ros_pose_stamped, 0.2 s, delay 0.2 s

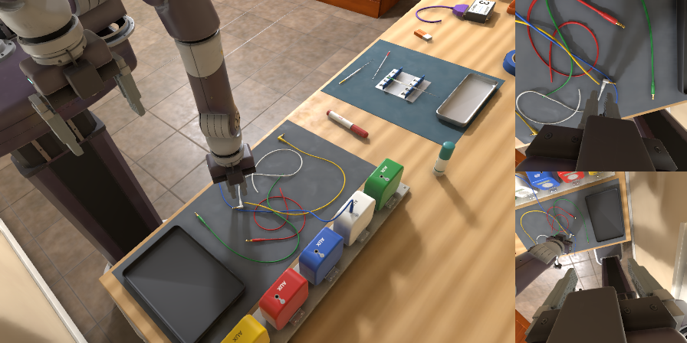R 346 50 379, 0 0 -100, 0 -100 0, 94. L 354 230 38, 0 0 -100, -48 -88 1, 15. Camera 809 -29 720, -52 37 -77, 69 72 -12
right_pose: {position: {x: 0.3462, y: 0.0499, z: 0.3795}, orientation: {x: 1.000, y: 0.000, z: -0.001, w: 0.001}}
right_gripper: {position: 0.0940}
left_pose: {position: {x: 0.3544, y: 0.2298, z: 0.0380}, orientation: {x: 0.969, y: -0.246, z: -0.002, w: 0.003}}
left_gripper: {position: 0.0149}

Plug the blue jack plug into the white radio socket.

right_pose: {position: {x: 0.3466, y: 0.0499, z: 0.3793}, orientation: {x: 1.000, y: 0.000, z: -0.001, w: 0.001}}
left_pose: {position: {x: 0.3550, y: 0.2290, z: 0.0289}, orientation: {x: 0.960, y: -0.281, z: 0.000, w: 0.005}}
